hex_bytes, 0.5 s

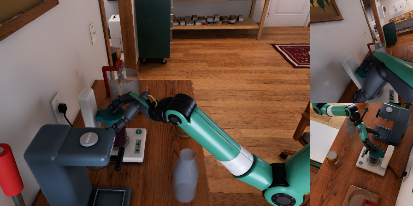R -156 504 599, -81 58 -8, -12 -4 99, 95, tips 22 0 154, 30 116 155, 9 115 154. Camera 713, -2 59 80, 100 3 0

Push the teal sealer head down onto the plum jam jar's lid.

9467F95DA8008008000007FE7507F380189F7FB7CD9077EB
